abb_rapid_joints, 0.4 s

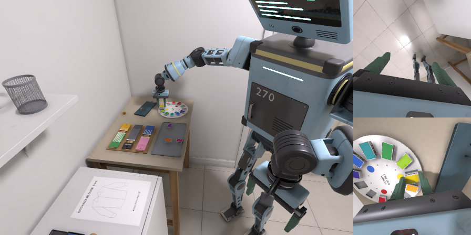R joints 31 81 -54 61 97 -61 -80, 279 -720 44, 0 0 -100, 82 -58 0, 35. L joints 107 48 -98 97 -83 89 -132, 471 274 288, 0 0 -100, 0 -100 0, 110. Torso joints 519. Base. Camera 819 390 786, -42 -70 -57, -85 53 -3
T_ROB_R: MoveAbsJ [31.1,81.2,-53.7,60.8,97.5,-60.9,-80.0], vmax, fine, tool0;
T_ROB_R: g_MoveTo 35.4;
T_ROB_L: MoveAbsJ [107.0,48.4,-98.1,96.7,-83.4,88.7,-132.2], vmax, fine, tool0;
T_ROB_L: g_MoveTo 110.0;
Set_torso [519.4];
Set_base [0.0,0.0,0.0];

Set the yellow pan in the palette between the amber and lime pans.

T_ROB_R: MoveAbsJ [31.0,79.5,-53.7,58.9,97.0,-60.5,-80.6], vmax, fine, tool0;
T_ROB_R: g_MoveTo 33.4;
Set_base [-0.1,0.0,0.0];
